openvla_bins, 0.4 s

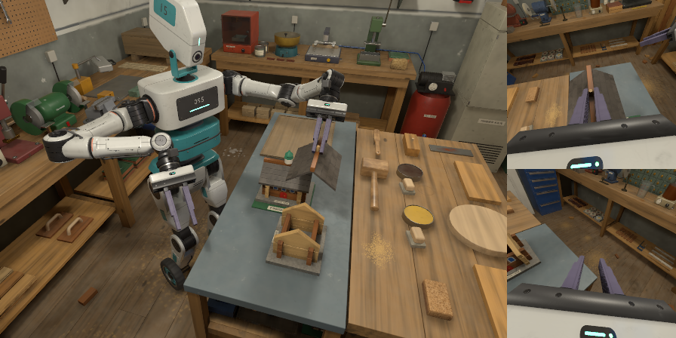R -197 160 927, 33 92 -22, -91 25 -34, 36. L 212 -64 1043, -24 95 -21, -95 -19 25, 13. Base. Camera 881, 1 -81 -59

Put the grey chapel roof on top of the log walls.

129 128 128 128 128 128 72 128 127 129 128 128 128 0 128 128 107
